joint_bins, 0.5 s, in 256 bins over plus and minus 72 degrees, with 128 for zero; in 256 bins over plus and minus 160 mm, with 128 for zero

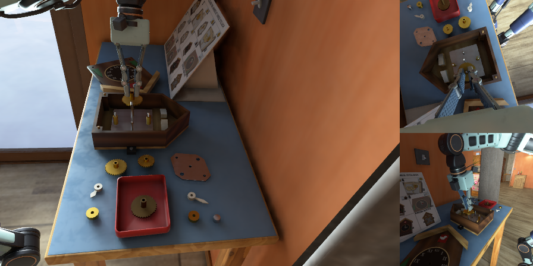R joints -8 71 64 67 -66 97 -12, 507 282 105, -7 -37 -93, -98 18 0, 11. Torso joints 363. Camera 426 -377 540, 32 68 -66, 94 -32 13

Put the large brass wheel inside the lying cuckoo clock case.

128 129 127 128 127 126 128 0 128
